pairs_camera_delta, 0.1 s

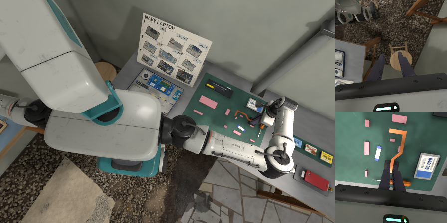R 498 57 929, -3 32 95, 49 -82 29, 8. L -559 -224 827, -2 32 95, -99 -12 1, 42. Base. Camera 940, 3 -32 -95

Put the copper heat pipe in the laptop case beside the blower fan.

R: position x=-45 y=-23 z=+0 rotation rx=-0.1 ry=-0.1 rz=+0.4 grip=-8 | L: position x=+0 y=+0 z=+0 | base forward=+0 left=+0 turn_left=+0.0
